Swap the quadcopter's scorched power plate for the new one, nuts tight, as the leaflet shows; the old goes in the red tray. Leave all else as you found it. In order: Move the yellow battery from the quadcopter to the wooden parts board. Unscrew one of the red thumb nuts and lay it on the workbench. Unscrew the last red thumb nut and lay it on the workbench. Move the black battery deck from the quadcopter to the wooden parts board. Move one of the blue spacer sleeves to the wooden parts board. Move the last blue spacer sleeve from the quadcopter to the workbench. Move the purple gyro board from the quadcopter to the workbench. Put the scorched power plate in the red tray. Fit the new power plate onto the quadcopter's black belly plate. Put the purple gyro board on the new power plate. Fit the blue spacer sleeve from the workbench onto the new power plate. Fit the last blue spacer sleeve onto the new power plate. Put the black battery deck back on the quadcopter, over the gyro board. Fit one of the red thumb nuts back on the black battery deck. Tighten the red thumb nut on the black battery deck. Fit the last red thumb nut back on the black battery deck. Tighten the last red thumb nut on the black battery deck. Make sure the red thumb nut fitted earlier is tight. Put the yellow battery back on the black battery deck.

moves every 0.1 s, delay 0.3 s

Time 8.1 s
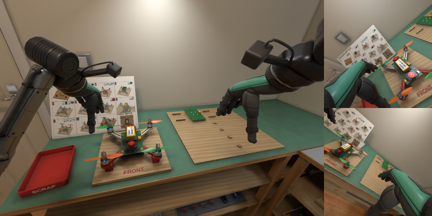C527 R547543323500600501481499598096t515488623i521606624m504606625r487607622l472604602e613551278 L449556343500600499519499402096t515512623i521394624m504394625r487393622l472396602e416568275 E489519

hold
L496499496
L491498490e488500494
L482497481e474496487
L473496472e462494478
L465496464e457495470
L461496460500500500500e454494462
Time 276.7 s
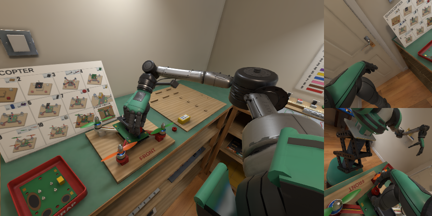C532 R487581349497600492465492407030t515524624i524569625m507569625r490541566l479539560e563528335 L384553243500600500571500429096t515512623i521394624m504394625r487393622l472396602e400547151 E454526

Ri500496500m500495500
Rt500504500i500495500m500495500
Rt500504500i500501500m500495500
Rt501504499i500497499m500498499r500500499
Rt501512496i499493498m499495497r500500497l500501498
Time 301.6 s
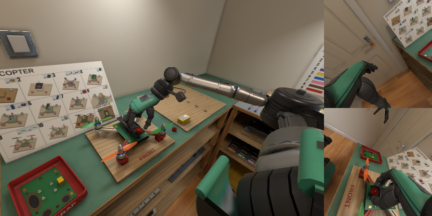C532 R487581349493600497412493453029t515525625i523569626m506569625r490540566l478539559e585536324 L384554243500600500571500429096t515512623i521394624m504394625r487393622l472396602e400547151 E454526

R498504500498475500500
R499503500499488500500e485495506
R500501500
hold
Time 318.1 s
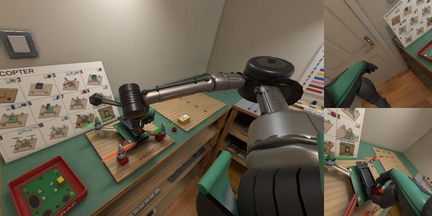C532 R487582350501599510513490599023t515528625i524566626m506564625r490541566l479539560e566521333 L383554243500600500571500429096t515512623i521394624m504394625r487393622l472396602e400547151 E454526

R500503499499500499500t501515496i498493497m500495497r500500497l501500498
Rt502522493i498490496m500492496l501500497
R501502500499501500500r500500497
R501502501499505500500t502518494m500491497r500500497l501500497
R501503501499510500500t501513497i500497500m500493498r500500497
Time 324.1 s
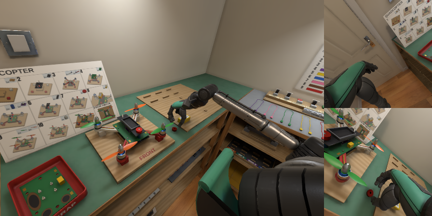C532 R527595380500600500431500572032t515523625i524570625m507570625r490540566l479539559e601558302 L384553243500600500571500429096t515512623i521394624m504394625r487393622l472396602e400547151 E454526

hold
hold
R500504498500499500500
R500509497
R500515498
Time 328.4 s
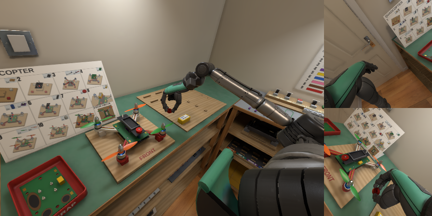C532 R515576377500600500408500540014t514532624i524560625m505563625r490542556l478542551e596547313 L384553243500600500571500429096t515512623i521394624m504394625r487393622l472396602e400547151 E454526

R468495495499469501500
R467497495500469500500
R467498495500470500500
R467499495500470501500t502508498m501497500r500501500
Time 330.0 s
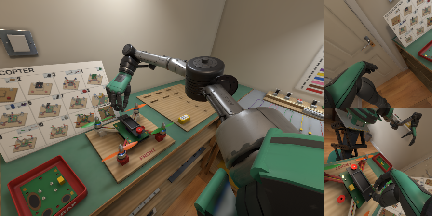C532 R467574371500600500463500407011t515534624i523560625m506560625r490541565l478539559e530526337 L384553243500600500571500429096t515512623i521394624m504394625r487393622l472396602e400547151 E454526

R500500500
R500500500500499500500
hold
hold
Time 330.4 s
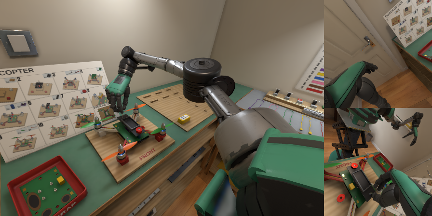C532 R466575371500600500464500407011t515534624i523560625m506560625r490541566l478539559e529527337 L384553243500600500571500429096t515512623i521394624m504394625r487393622l472396602e400547151 E454526

hold
Rt499495502i500507502m500497498
Rt499482503i499522503m499487485
Rt500468501i498535501m499482467
Rt501465498i495534497m500490459
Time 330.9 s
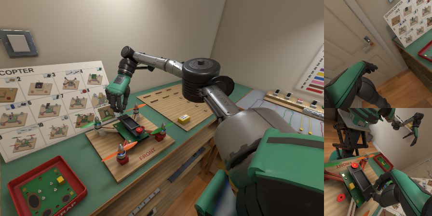C532 R466575371500600500465500406011t515533624i523560625m506560625r490541566l478539559e528527337 L384553243500600500571500429096t515512623i521394624m504394625r487393622l472396602e400547151 E454526

Rt501473497i495524496m501499467
Rt500483497i494512497m501502482
hold
Rm500499498
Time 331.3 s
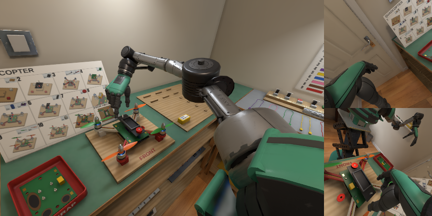C532 R466575371500600500465500406055t515500626i520598626m505543586r490541566l478539559e528527337 L384553243500600500571500429096t515512623i521394624m504394625r487393622l472396602e400547151 E454526

R501499500500501500500t500503501i499498501
R502499500500504500500t500510501i500494501
R504497502499509499500t500515501i500488501
R508495503498516498500t500513500i500487500
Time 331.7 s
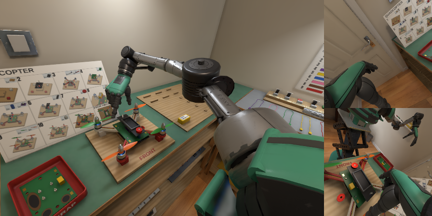C532 R466575371500600500465500406070t515488623i515603624m506544574r490541566l478539559e528527337 L384553243500600500571500429096t515512623i521394624m504394625r487393622l472396602e400547151 E454526

R511494505498522498500t500510500i500489500
R513494506497527497500t500512500i500489500e533493500
R514493506497530496500t500514500i500488500
R515492506496531496500t500512500i500489500
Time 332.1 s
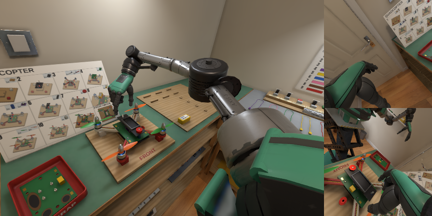C532 R468574372502600498449499414048t515504624i515590625m506544574r490541566l478539559e533527338 L384553243500600500570500429096t515512623i521394624m504394625r487393622l472396602e400547151 E454526

R515492507496532497500t500503500i500496500
R516494508495532498500t501516497i501484497m500500498r500500498l501500499
R516496508493531498500t500501500i500497500m501500500r500499500l501500500e533500492
R517500508489529500500t500504499i500495499m500500501e529503493
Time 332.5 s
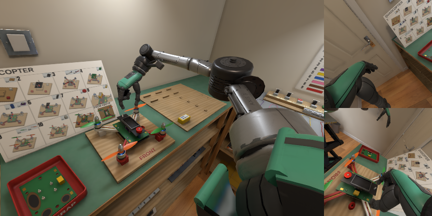C532 R475571374505599491417499444027t515518625i515576626m506544574r490541566l478539559e547524337 L384553243500600500570500429096t515512623i521394624m504394625r487393622l472396602e400547151 E454526

R517505508486528502500t499495501i499505501r500500501
R517509509484528504500
R517509509483527505500
R518509509483527505500
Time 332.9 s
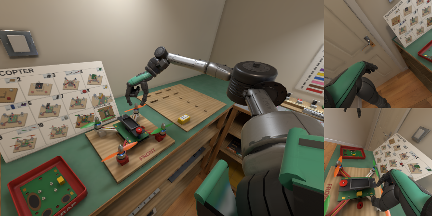C532 R481571377499597477401496486018t515523624i516570625m506543574r490540566l479539559e561525335 L384554243500600500571500429096t515512623i521394624m504394625r487393622l472396602e400547151 E454526

R518509508483527505500
R519510507483527505500
R519511507483526505500
R517513506483527504500
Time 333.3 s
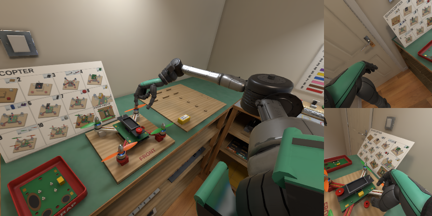C532 R487575380479588458404490528022t515521624i515573625m506544575r490540566l479539559e572531332 L384554243500600500571500429096t515512623i521394624m504394625r487393622l472396602e400547151 E454526

R514517504484526504500
R505527497489518503500
R496535491494510502500
R493530490497504501500
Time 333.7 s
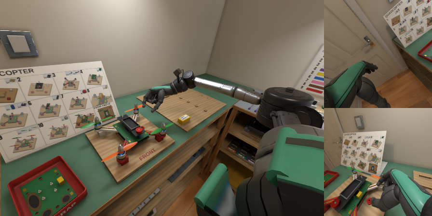C532 R494579382455574450423496564022t515521624i515573625m506544575r490540566l479539559e583537326 L384554243500600500571500429096t515512623i521394624m504394625r487393622l472396602e400547151 E454526

R494519493
R496509496
R498504498
R500502499
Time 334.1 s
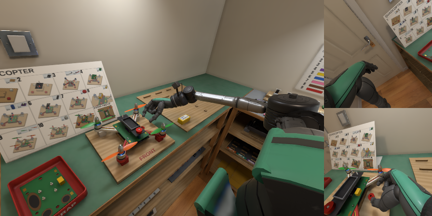C532 R492591379446568450433500574022t515521624i515573625m506544575r490540566l479539559e587539323 L384554243500600500571500429096t515512623i521394624m504394625r487393622l472396602e400547151 E454526

hold
R500501500
hold
hold
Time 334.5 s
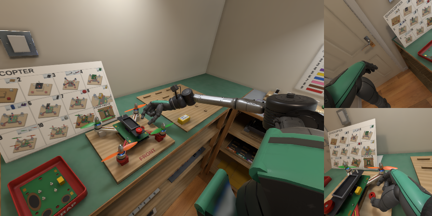C532 R492593379446568451433500574022t515521624i515573625m506544575r490540566l479539559e586539323 L384554243500600500571500429096t515512623i521394624m504394625r487393622l472396602e400547151 E454526

hold
R498504497500501500500
R496509493
R494515490500501500500
R493517490500502500500
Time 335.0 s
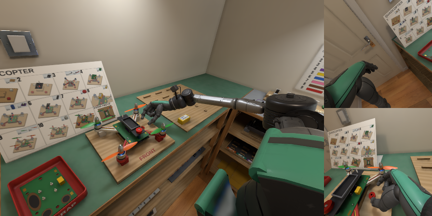C532 R491594379446568451433500574022t515521624i515573625m506544575r490540566l479539559e586539323 L384554243500600500571500429096t515512623i521394624m504394625r487393622l472396602e400547151 E454526

R495513493
R497507496
hold
R499502499
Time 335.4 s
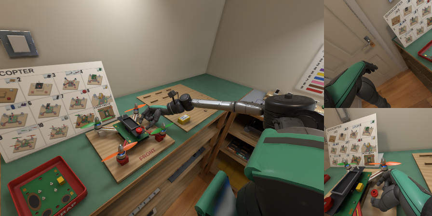C532 R489599375445568452434500575022t515521624i515573625m506544575r490540566l479539559e586540323 L384554243500600500571500429096t515512623i521394624m504394625r487393622l472396602e400547151 E454526

hold
hold
hold
hold
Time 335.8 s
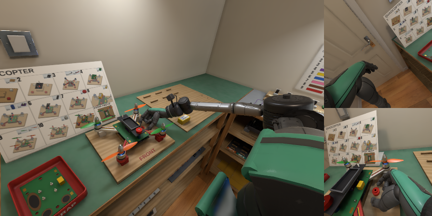C532 R488601374445568452434500576022t515521624i515573625m506544575r490540566l479539559e586540323 L384554243500600500571500429096t515512623i521394624m504394625r487393622l472396602e400547151 E454526

hold
R500501500
R500502500
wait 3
Rt500506500i500495500
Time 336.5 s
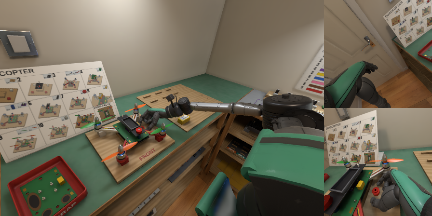C532 R488602375445568452434500576022t515521624i515572625m506544575r490540566l479539559e586540324 L384554243500600500571500429096t515512623i521394624m504394625r487393622l472396602e400547151 E454526

Rt500512500i500490500
R500500500t500513500i500488500
R501498500t500502499i500496499
R504492502t500508497i501490497m500500498r500500498l500500499
R507483506t501514495i502486495m500500497r500500497l500500497
R508480508t501510498i501492498m500500497
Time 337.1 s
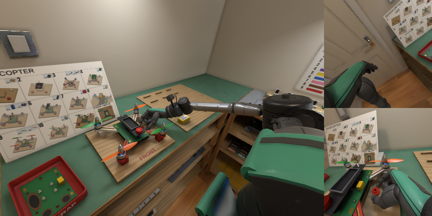C532 R488602375445568452435500576010t516530625i516566626m506544575r490540566l479539559e586540324 L384554243500600500571500429096t515512623i521394624m504394625r487393622l472396602e400547151 E454526

R508484508t500507499i500495499m500500497r500500497l501500497
R505489506m500500497r500500497
R503494503m500500497l500501498
R501497501i501493498m500500497r500500497l500500498
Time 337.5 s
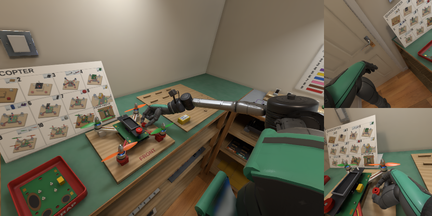C532 R490596377445568452435500576008t516530624i516564625m506544572r490540564l479539557e587540322 L384554243500600500571500429096t515512623i521394624m504394625r487393622l472396602e400547151 E454526

hold
Rm500500497r500501497l500501498
hold
Ri501494499m500500497
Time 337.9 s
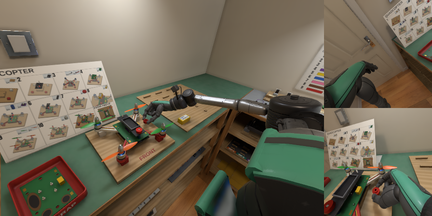C532 R492593378445568452435500576009t515530624i515565625m506544568r490540561l479540554e588540322 L384554243500600500571500429096t515512623i521394624m504394625r487393622l472396602e400547151 E454526

R502497502m500501498r499501499l500501499
R506491505
R512483511501500499500
R518474518
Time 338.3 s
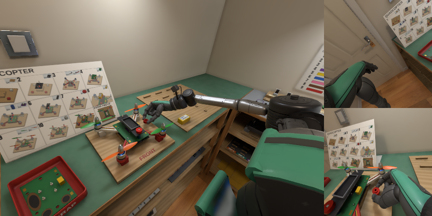C532 R492593378445568452435500576009t515530624i515565625m506544565r490541558l479541552e588540322 L384554243500600500571500429096t515512623i521394624m504394625r487393622l472396602e400547151 E454526

R524471524503503494500
R531475529507508486500
R535483531511512480500t501507498i501492498r500501499
R534489530513514477500t501509497i501491497m500500499
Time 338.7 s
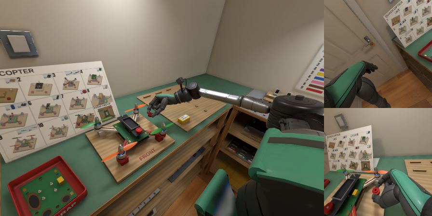C532 R498585384446570453435500576009t515530624i515565625m506545564r490542557l478542552e589539321 L384554243500600500571500429096t515512623i521394624m504394625r487393622l472396602e400547151 E454526

R531494529514515476500t501511497i501489497
R530496529514515475500t501513496i502488496r500501499
R529498528513515474500t501514496i502487496l500500499
R526501526511515473500t501516495i502485495
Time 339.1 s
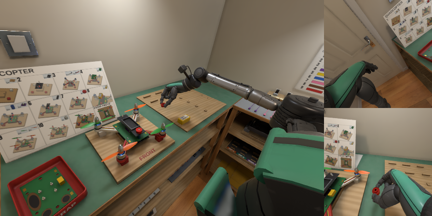C532 R513579397462589474450504587009t516531624i515564625m506545563r490542557l478542552e591539319 L384554243500600500571500429096t515512623i521394624m504394625r487393622l472396602e400547151 E454526

R523505525509514472500
R521509524507514471500
R518513522505513470500
R516516521504513470500e466492523
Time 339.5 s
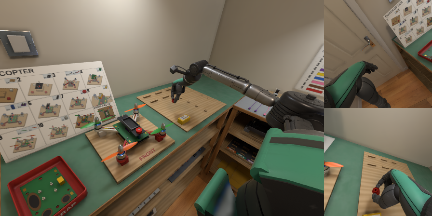C532 R526579410494600495473503596008t516531624i515564625m506545563r490543556l478542551e589538321 L384554243500600500571500429096t515512623i521394624m504394625r487393622l472396602e400547151 E454526

R516518521503513470500
R517517521503513470500
R515522518502512472500
R513529516502510476500
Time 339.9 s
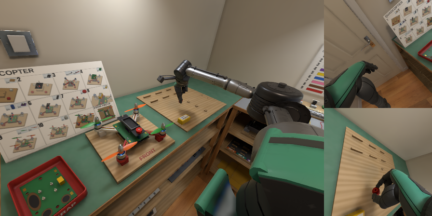C532 R536584419534594498494504600008t516531624i515564625m506545563r490543556l478542551e578535329 L384553243500600500571500429096t515512623i521394624m504394625r487393622l472396602e400547151 E454526

R509531511502506483500
R504527505501503491500
R501519500
R500511499t501514496i502487496
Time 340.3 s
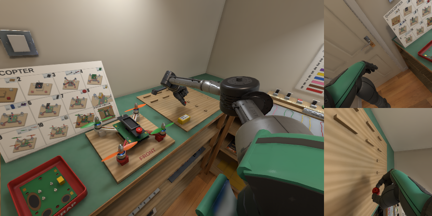C532 R544593427565576491512501599008t516531624i515564625m506545563r490543556l478542551e558536337 L384553243500600500571500429096t515512623i521394624m504394625r487393622l472396602e400547151 E454526

R500506500t500509498i501492498
Rt500506499i501495499
hold
Rt500507498l501500501
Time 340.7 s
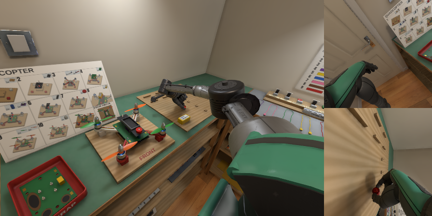C532 R544600427568573491514500599008t516531624i515564625m506545563r490543556l478542551e552540338 L384553243500600500571500429096t515512623i521394624m504394625r487393622l472396602e400547151 E454526

R500500499
hold
hold
R500501500
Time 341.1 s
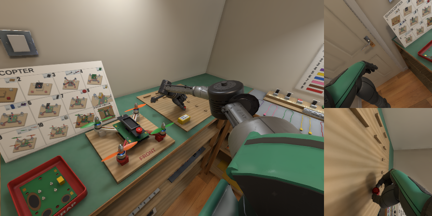C532 R544600427568573491514500599009t515531624i515565625m506545563r490543556l478542551e552540338 L384553243500600500571500429096t515512623i521394624m504394625r487393622l472396602e400547151 E454526

R500503500
hold
hold
hold
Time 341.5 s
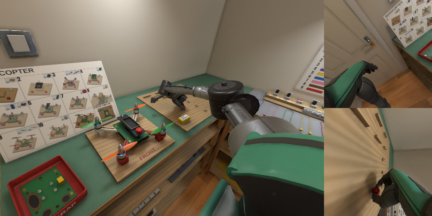C532 R544601427568573491514500599009t515531624i515565625m506545563r490543556l478542551e552540338 L384553243500600500571500429096t515512623i521394624m504394625r487393622l472396602e400547151 E454526

Rt500503499i500497499
Rt500499500i500499500
Ri500501500
Rt500499500i500502500
Rt500498500i500502500
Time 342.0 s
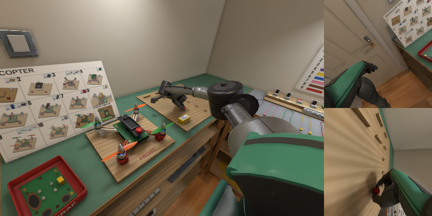C532 R544601427568573491514500599010t515530624i515565625m506545563r490543556l478542551e552540338 L384553243500600500571500429096t515512623i521394624m504394625r487393622l472396602e400547151 E454526

Rt500497500i500503500
Rt500491500i500508500m500499504r500498503l500499501
Ri500507500m500498507r500499503l501497503
Rt500493500m500498507r500498506l501498505
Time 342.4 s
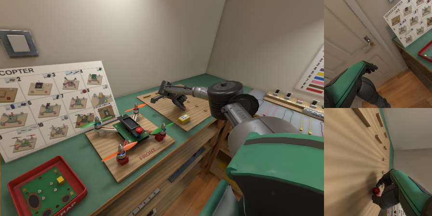C532 R544601427568573491514500599013t515528624i515567625m506545563r490543556l478542551e552540338 L384553243500600500571500429096t515512623i521394624m504394625r487393622l472396602e400547151 E454526

R500499500m500500506r500500504l500499503
Rm500501504r500500502l500500502
Rm500501503r500500502l500500502
hold
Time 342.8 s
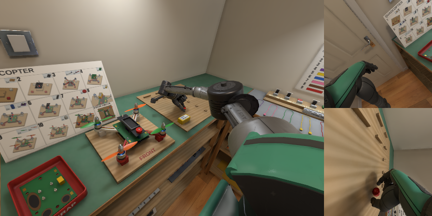C532 R544601427568573491514500599024t514520624i515575625m506543570r490541561l479539555e552540338 L384553243500600500571500429096t515512623i521394624m504394625r487393622l472396602e400547151 E454526

Rm500500501r500500502
R500499500r500500502l500500502
hold
R501498500500500502500
R501497500501500504500r500499501l501500501
R502496499501500509500
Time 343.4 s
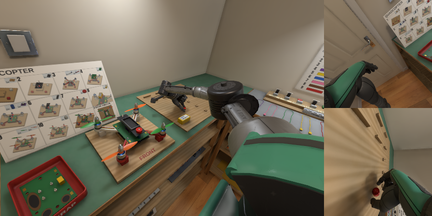C532 R544601427568573491514500599025t514519624i515575625m506543574r490541564l478539558e552540338 L384553243500600500571500429096t515512623i521394624m504394625r487393622l472396602e400547151 E454526

R502495499502500514500
R504493500503500520500
R505492500503500526500
R506492499504500530500
